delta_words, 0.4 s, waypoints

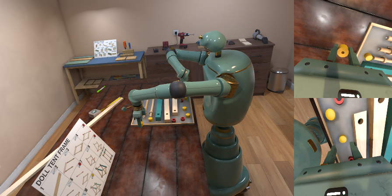R 187 729 1250, 0 100 0, -99 0 11, 43. L -133 745 1025, 0 100 1, 11 -1 99, 32. Base. Camera 825, -6 48 88, 99 12 0

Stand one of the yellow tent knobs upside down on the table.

R down 34 near 1 tipaway 0 L right 0 close 32 B500500500
